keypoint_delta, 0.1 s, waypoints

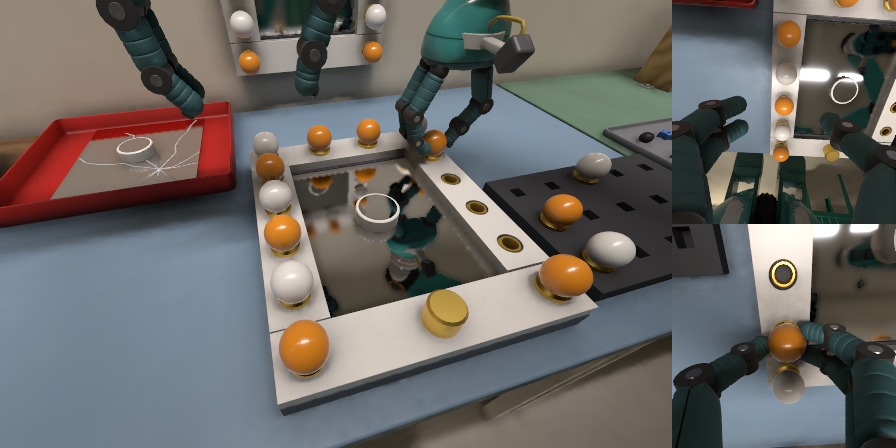R 130 186 338, -3 100 0, -96 -3 -27, 23, tips 0 -19 143, 12 21 145, -12 21 145. L -61 72 211, 0 100 0, 96 0 27, 64, tips 0 41 145, 12 -40 146, -12 -40 146. Base. Head -9 46. Camera 243, 0 71 70, 100 0 0

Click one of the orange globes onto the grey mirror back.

R501496500486500496515501503t500527487i500478492m500477491 L500500503505500501496500499t500500500i500499500m500499500 B500500500 E499500
